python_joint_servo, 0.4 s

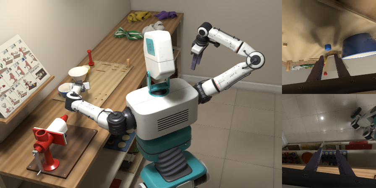R joints 37 129 8 122 138 -93 -1, 269 -346 319, 30 0 -96, -48 86 -15, 48. L joints 91 29 -114 53 -93 12 20, 817 220 62, 83 -26 -50, 30 95 0, 36. Torso joints 322. Base. Camera -1106 595 1264, 76 -32 -56, -43 -90 -7
right.servo_j([0.645, 2.257, 0.141, 2.128, 2.403, -1.625, -0.019])
right.gripper.move(0.048)
left.servo_j([1.582, 0.506, -1.991, 0.930, -1.618, 0.206, 0.344])
left.gripper.move(0.036)
torso.move(0.322)
base.move(0.000, 0.000, 0.000)

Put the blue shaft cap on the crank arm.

right.servo_j([0.642, 2.257, 0.142, 2.127, 2.403, -1.625, -0.020])
left.servo_j([1.545, 0.487, -1.965, 0.885, -1.572, 0.200, 0.275])
